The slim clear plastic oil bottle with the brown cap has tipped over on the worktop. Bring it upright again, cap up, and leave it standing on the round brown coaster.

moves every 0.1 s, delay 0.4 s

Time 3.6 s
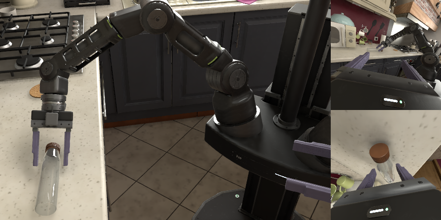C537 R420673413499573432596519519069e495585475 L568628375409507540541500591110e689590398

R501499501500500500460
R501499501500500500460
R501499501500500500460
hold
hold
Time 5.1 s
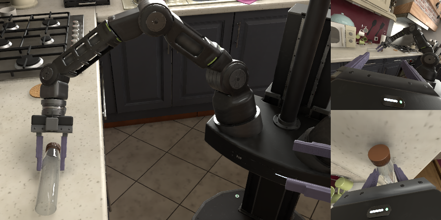C537 R420675413499573432596519519050e494586475 L568628375409507540541500591110e689590398

R501483501501499504500
R500480503502498506500
R498480506502497509500
R496479510503497512500
R494478517504496513500
R491477524506495514500
R489478530507496515500
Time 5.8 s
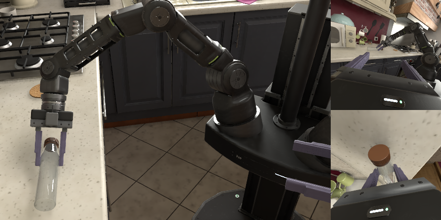C537 R420668413495574433594526521050e499581476 L568628375409507540541500591110e689590398

R487479537508496516500
R485480541509496516500
R484482544510496515500
R484484547510497514500
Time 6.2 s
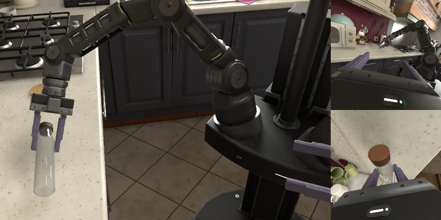C537 R416659422483576438585543530050e506575482 L568628375409507540541500591110e689590398

R483485549511497513500
R483485550512497513500
R483486550512497513500
R483488550512497512500
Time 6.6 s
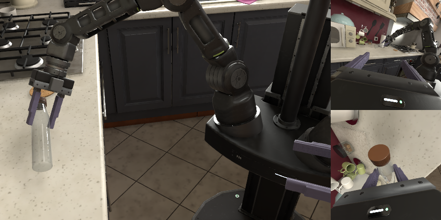C537 R409651440468579447571557542050e511572487 L568628375409507540541500591110e689590398

R482488551513497511500
R482489551514497510500
R483490550515497510500
R483492550515498510500
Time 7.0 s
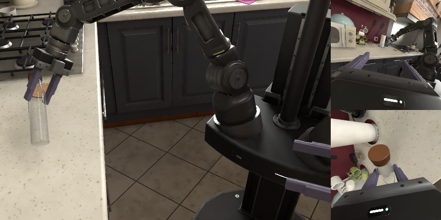C537 R401645462454579459556561556050e514571491 L568628375409507540541500591110e689590398

R484492548516498509500
R485493547516497509500
R486495544516497508500
R487495541517497507500
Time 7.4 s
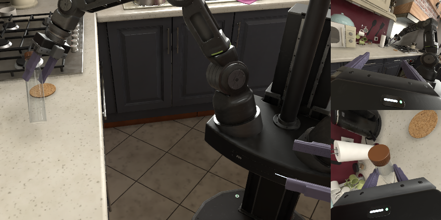C537 R392640485443578474543555571050e513572492 L568628375409507540541500591110e689590398

R488496537518497506500
R490498533517498505500
R492500527516498504500
R494499521516497503500
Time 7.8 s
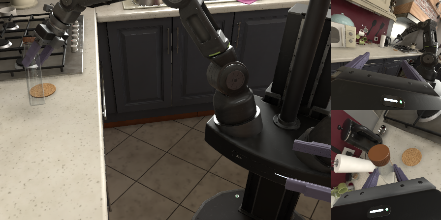C537 R385638505435575490533541585050e510573493 L568628375409507540541500591110e689590398

R496500515514498502500
R498501510512498501500
R499501507510498501500
R500500504508499501500
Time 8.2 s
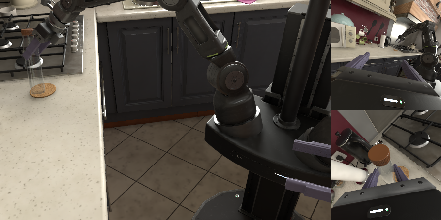C537 R380638519429571506527519594050e508574492 L568628375409507540541500591110e689590398

R501500502505500500500
R501499500
hold
hold
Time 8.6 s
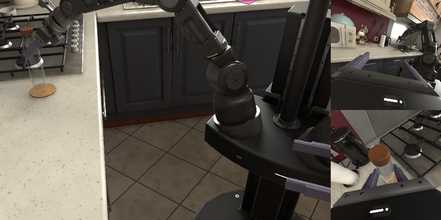C537 R379638523428567516524503597050e508574491 L568628375409507540541500591110e689590398

R502504500
R502508500
R502509500
R501507500
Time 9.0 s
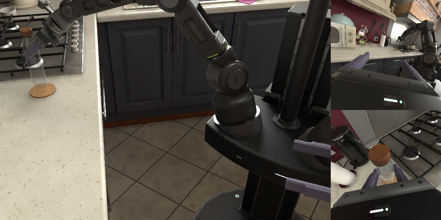C537 R379638523428567518524500597050e508574490 L568628375409507540541500591110e689590398

R501506500
R501505500
R501503500
R501503500
